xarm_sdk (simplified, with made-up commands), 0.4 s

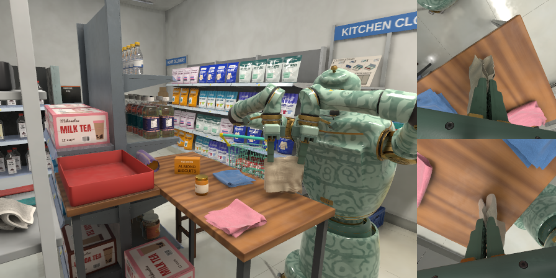R 544 -14 139, 0 6 -100, -70 -71 -4, 4. L 476 59 139, 10 -5 -99, 71 70 4, 3. Base. Camera 1204 544 374, -57 -80 -20, -82 58 2
right.set_servo_cartesian([544.0, -14.4, 138.7, -177.7, 2.4, -44.5])
right.set_gripper_position(28)
left.set_servo_cartesian([476.3, 58.8, 139.0, 177.8, 6.1, 134.4])
left.set_gripper_position(23)
base.move(0.0, 0.0, 0.0)

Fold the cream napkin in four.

right.set_servo_cartesian([508.2, -23.1, 136.5, -176.9, 3.1, -57.9])
right.set_gripper_position(5)
left.set_servo_cartesian([459.3, 66.8, 137.1, 176.8, 6.9, 120.8])
left.set_gripper_position(0)
base.move(0.0, 0.2, 0.0)
